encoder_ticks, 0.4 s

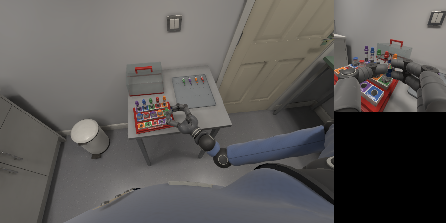R joints 33 54 -103 121 58 -11 118, 591 -106 959, 86 51 -6, 51 -86 8, 6, tips 0 -17 159, 15 10 160, -15 13 160. Torso joints 878. Base. Head -8 57. Camera 123 -18 1680, 53 -7 -84, -14 -99 0
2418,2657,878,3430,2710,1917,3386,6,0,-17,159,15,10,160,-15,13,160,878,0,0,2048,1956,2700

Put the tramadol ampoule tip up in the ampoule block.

2373,2622,873,3400,2762,1984,3407,0,0,-14,157,15,8,159,-15,11,159,878,0,0,2048,1956,2698
